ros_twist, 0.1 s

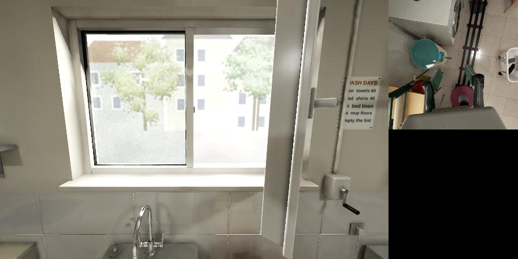R 585 -378 1245, 28 -19 -94, -56 -83 0, 60. Base. Head 37 7. Camera 52 255 1696, 79 59 -13, 60 -80 0

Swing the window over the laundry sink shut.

twist: {linear: {x: 0.000, y: 0.000, z: 0.000}, angular: {x: 0.00, y: 0.00, z: 0.00}}
gripper: {position: 0.060}
cmd_vel: {linear: {x: -0.074, y: 0.094}, angular: {z: -0.03}}
head: {pan: 0.00, tilt: 0.00}
